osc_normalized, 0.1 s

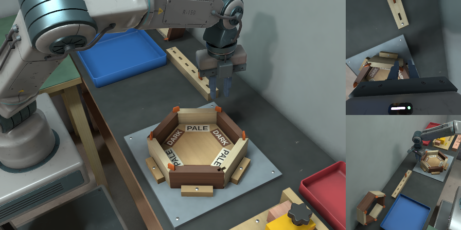R 536 -198 95, 0 0 -100, 93 -36 0, 24. Camera 117 -742 654, 34 65 -68, 86 -51 -7

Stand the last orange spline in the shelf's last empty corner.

[0.048, 0.154, 0.000, -0.002, 0.001, 0.075, 0.57]
